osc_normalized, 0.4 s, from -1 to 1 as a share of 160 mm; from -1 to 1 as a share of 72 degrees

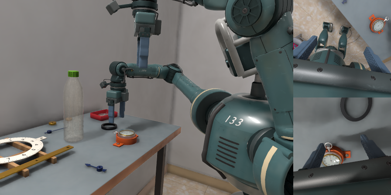R 423 -343 72, 0 0 -100, -43 -90 0, 83. L 350 -45 317, 0 0 -100, 0 -100 0, 110. Base. Camera 391 535 330, -10 -98 -18, -99 9 6

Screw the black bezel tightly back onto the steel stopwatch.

[0.207, -0.387, -0.060, -0.003, 0.007, 0.302, -0.51, 0.000, 0.000, 0.000, 0.000, 0.000, 0.000, -1.00, 0.000, 0.000, 0.000]
